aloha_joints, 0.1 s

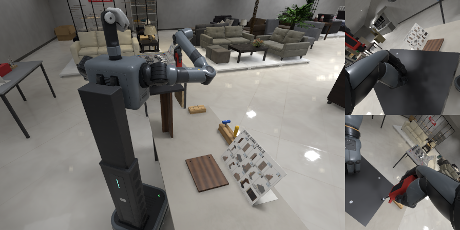R joints 53 59 -26 111 78 -84 10, 589 -164 1395, 0 -4 -100, 73 68 -3, 35, tips 17 23 123, 26 75 124, 6 75 125, -14 68 121. L joints 40 51 -42 122 86 -65 -26, 466 17 1218, 0 -12 -99, -1 99 -12, 9, tips 17 -34 123, 25 -60 125, 6 -60 125, -14 -60 121. Torso joints 923. Base. Camera -708 -572 1799, 78 28 -56, 33 -94 -1
[0.696, 0.893, -0.729, 2.126, 1.502, -1.127, -0.454, 0.10, 0.017, -0.034, 0.123, 0.025, -0.060, 0.125, 0.006, -0.060, 0.125, -0.014, -0.060, 0.121, 0.929, 1.034, -0.447, 1.943, 1.362, -1.473, 0.168, 0.37, 0.017, 0.023, 0.123, 0.026, 0.075, 0.124, 0.006, 0.075, 0.125, -0.014, 0.068, 0.121, 0.923, 0.000, 0.000, 0.000]

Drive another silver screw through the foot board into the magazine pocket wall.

[0.688, 0.887, -0.737, 2.116, 1.499, -1.120, -0.465, 0.13, 0.016, -0.032, 0.124, 0.024, -0.060, 0.125, 0.006, -0.060, 0.125, -0.014, -0.061, 0.121, 0.936, 1.029, -0.452, 1.929, 1.361, -1.473, 0.160, 0.21, 0.024, 0.068, 0.102, 0.024, 0.046, 0.115, 0.006, 0.054, 0.117, -0.015, 0.068, 0.121, 0.922, 0.000, 0.000, 0.000]
